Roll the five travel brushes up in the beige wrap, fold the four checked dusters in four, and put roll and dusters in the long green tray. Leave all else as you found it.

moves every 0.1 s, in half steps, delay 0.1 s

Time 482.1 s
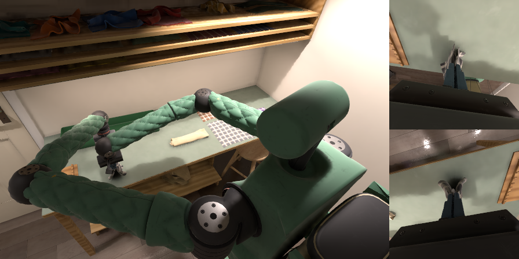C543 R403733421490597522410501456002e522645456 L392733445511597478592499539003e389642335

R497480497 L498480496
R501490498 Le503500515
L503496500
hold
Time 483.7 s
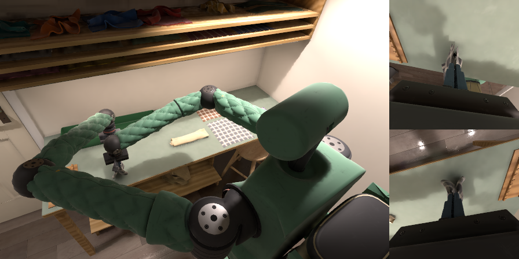C543 R409734424483597519411493456002e529645463 L398734448505597475592506540003e390640339

R531516513492500512500 L531518513495500512500e515516550
R534524513492500512500 L534522513494500513500e517516551
R534524516494500513500e539534531 L534522516494500513500e521514558
R532520515493500515500e539530528 L531518516494500513500
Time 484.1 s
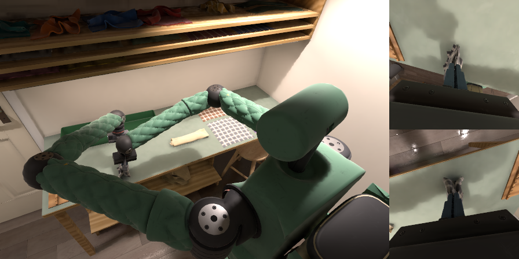C543 R416739427475596514412483456002e538648471 L405739451496596471591516539003e393641347

R532520512493500515500e542532528 L531522513493500515500
R532526512493500515500e537540524 L532526512493500515500
R531524513493500515500 L531522513494500513500
R529524512493500515500 L529524512494500513500
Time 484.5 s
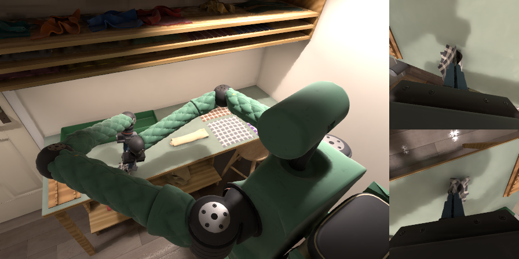C543 R422745430464593510414472458002e548652478 L411744454486593466588527538003e396642357

R526524512494500513500 L528524511493500515500
R526524512492500512500 L525522511493500515500
R525522511493500515500 L525522511494502513500
R525524508493500515500e538538514 L525522511493500515500
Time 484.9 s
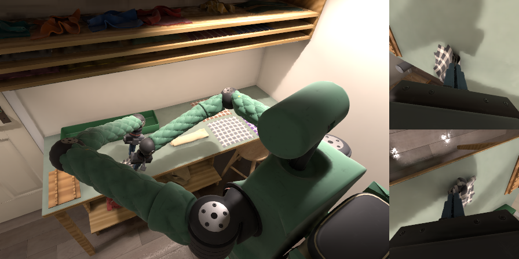C543 R427750433457590506417462459002e558660483 L416750457477590462585537537003e401645366

R523522510493500515500 L523520510493500515500
R522520508493500515500 L522518508494500513500
R519518506493500515500 L518516507494500513500
R516514506494500513500 L516514506493500515500
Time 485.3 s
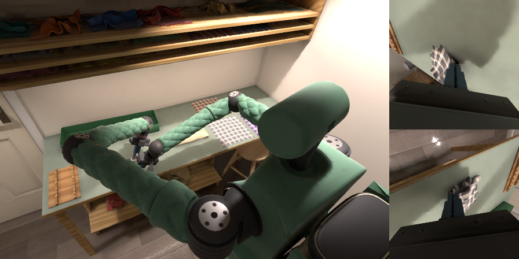C543 R432756435446584500422450462002e568667487 L421756459467584457581548534003e406647375

R515510505494500513500 L516512506494500513500
R515508505494500513500 L515506505495500512500
R511506502494500513500 L510504503494500513500e532514543
R509504502495500509500 L506502502
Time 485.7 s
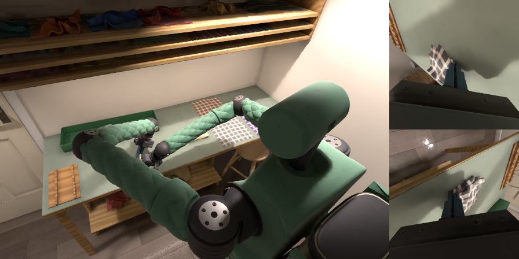C543 R435759437438578497428441464002e577675488 L424759460459579453575558532003e411650381

L504498501499500504500
hold
hold
hold
